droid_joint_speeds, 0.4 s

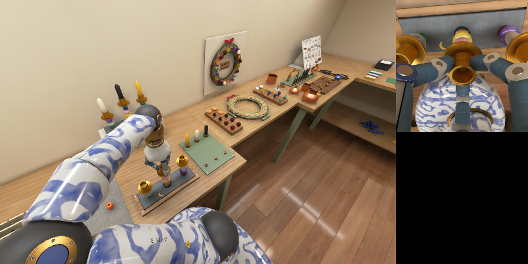R joints 99 -47 70 126 45 79 76, 366 7 160, 0 0 -100, -56 -83 0, 21, tips 0 -18 146, 17 9 146, -15 10 146. Torso joints 434. Base. Camera 6 101 682, 58 -43 -69, -60 -80 0

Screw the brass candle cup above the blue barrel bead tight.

[0.26, -0.52, -0.17, 0.01, 0.32, 0.43, 1.67, 0.88, 0.000, -0.009, 0.008, 0.006, 0.007, 0.009, -0.010, 0.004, 0.012, 0.000, 0.000, 0.000, 0.000]
